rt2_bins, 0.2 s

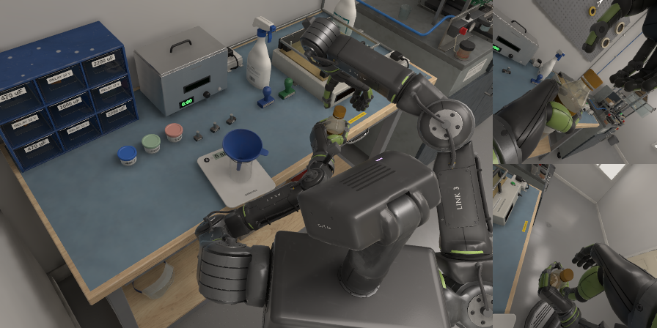R 502 0 344, -1 2 -100, 34 -94 -2, 55, tips 15 11 124, 21 81 126, 4 81 125, -13 82 121, -27 82 109. L 537 -34 236, 68 -73 -8, -73 -67 -11, 0, tips 21 -41 117, 20 -51 120, 5 -40 118, -11 -45 118, -28 -61 109. Camera -297 184 1004, 65 3 -76, 10 -99 5

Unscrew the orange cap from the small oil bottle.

0 128 127 125 128 130 128 127 128 131 128 128 125 128 128 124 128 128 124 128 128 125 128 128 128 128 128 128 128 255 128 128 128 128 128 128 128 128 128 128 128 128 128 128 128
